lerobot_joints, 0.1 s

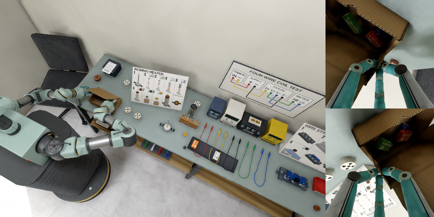R joints 89 55 -112 133 43 -72 85, 512 -201 128, 70 20 -69, 53 51 68, 9, tips 0 -12 146, 12 8 147, -10 4 145. L joints 44 17 -59 123 54 -120 74, 521 8 118, 70 -20 -68, -53 50 -69, 0, tips 0 5 146, 10 -6 147, -6 -4 146. Torso joints 372. Base. Camera 7 -792 1442, 43 16 -89, 44 -90 5
{"right_j1.pos": 88.5, "right_j2.pos": 55.4, "right_j3.pos": -112.2, "right_j4.pos": 133.3, "right_j5.pos": 43.5, "right_j6.pos": -71.5, "right_j7.pos": 84.6, "right_grip.pos": 6, "right_thumb_x.pos": 0.0, "right_thumb_y.pos": -11.8, "right_thumb_z.pos": 145.8, "right_index_x.pos": 12.5, "right_index_y.pos": 7.5, "right_index_z.pos": 146.7, "right_middle_x.pos": -9.8, "right_middle_y.pos": 4.2, "right_middle_z.pos": 145.3, "left_j1.pos": 44.4, "left_j2.pos": 17.0, "left_j3.pos": -59.4, "left_j4.pos": 122.9, "left_j5.pos": 53.6, "left_j6.pos": -119.6, "left_j7.pos": 73.7, "left_grip.pos": 0, "left_thumb_x.pos": 0.0, "left_thumb_y.pos": 4.7, "left_thumb_z.pos": 146.0, "left_index_x.pos": 9.9, "left_index_y.pos": -5.8, "left_index_z.pos": 146.7, "left_middle_x.pos": -5.7, "left_middle_y.pos": -4.2, "left_middle_z.pos": 145.7, "t1.pos": 371.6, "forward.pos": 0.0, "left.pos": 0.0, "turn_left.pos": 0.0}

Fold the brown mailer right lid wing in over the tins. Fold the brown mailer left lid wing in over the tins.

{"right_j1.pos": 90.8, "right_j2.pos": 57.2, "right_j3.pos": -111.6, "right_j4.pos": 138.5, "right_j5.pos": 47.2, "right_j6.pos": -75.6, "right_j7.pos": 86.2, "right_grip.pos": 24, "right_thumb_x.pos": 0.0, "right_thumb_y.pos": -23.5, "right_thumb_z.pos": 146.4, "right_index_x.pos": 19.3, "right_index_y.pos": 11.2, "right_index_z.pos": 146.7, "right_middle_x.pos": -18.7, "right_middle_y.pos": 11.0, "right_middle_z.pos": 146.4, "left_j1.pos": 44.4, "left_j2.pos": 17.0, "left_j3.pos": -59.4, "left_j4.pos": 122.9, "left_j5.pos": 53.4, "left_j6.pos": -119.3, "left_j7.pos": 73.7, "left_grip.pos": 1, "left_thumb_x.pos": 0.0, "left_thumb_y.pos": -6.0, "left_thumb_z.pos": 139.3, "left_index_x.pos": -7.2, "left_index_y.pos": 4.7, "left_index_z.pos": 135.6, "left_middle_x.pos": 8.5, "left_middle_y.pos": 5.0, "left_middle_z.pos": 135.7, "t1.pos": 371.7, "forward.pos": -0.1, "left.pos": 0.2, "turn_left.pos": 0.0}
